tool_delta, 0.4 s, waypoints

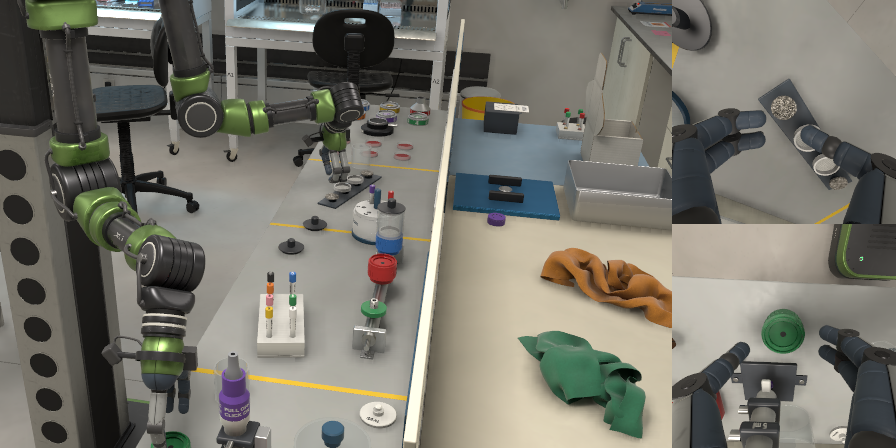R -217 734 852, 0 100 0, 3 0 100, 74, tips 0 -46 146, 12 45 147, -12 45 147. L 14 733 1801, 0 100 0, -37 0 93, 32, tips 0 24 127, 12 -25 129, -12 -25 129. Base. Camera 1622, 1 43 90, 100 -3 0

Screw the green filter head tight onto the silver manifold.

R501500500t500500500i500500500m500500500 L500499504500499498512t500507502i500495502m500494502 B500500500
